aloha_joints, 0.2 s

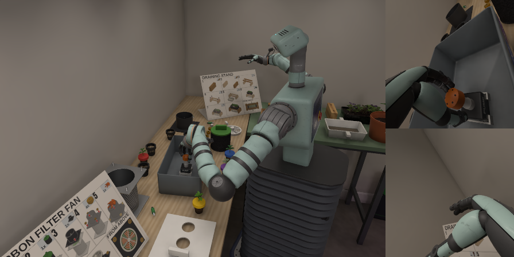R joints -15 66 47 110 113 -42 71, 442 -479 388, 62 77 -15, 78 -62 5, 81, tips 13 -10 103, 18 89 104, 3 90 105. L joints 20 58 -19 127 71 -82 41, 436 238 91, 5 3 -100, -86 50 -3, 46, tips 13 -10 104, 21 -68 105, 6 -69 105. Torso joints 247. Base. Camera -148 1176 829, 44 -76 -47, -87 -50 -1
[0.352, 1.009, -0.327, 2.213, 1.244, -1.423, 0.713, 0.57, 0.013, -0.010, 0.104, 0.021, -0.068, 0.105, 0.006, -0.069, 0.105, -0.263, 1.160, 0.815, 1.924, 1.979, -0.738, 1.239, 1.00, 0.013, -0.010, 0.103, 0.018, 0.089, 0.104, 0.003, 0.090, 0.105, 0.247, 0.000, 0.000, 0.000]

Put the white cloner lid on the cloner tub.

[0.356, 1.012, -0.326, 2.213, 1.250, -1.425, 0.715, 0.57, 0.013, -0.009, 0.104, 0.021, -0.068, 0.105, 0.006, -0.070, 0.105, -0.263, 1.160, 0.814, 1.924, 1.979, -0.738, 1.239, 1.00, 0.013, -0.010, 0.103, 0.018, 0.089, 0.104, 0.003, 0.090, 0.105, 0.248, 0.000, 0.000, 0.000]
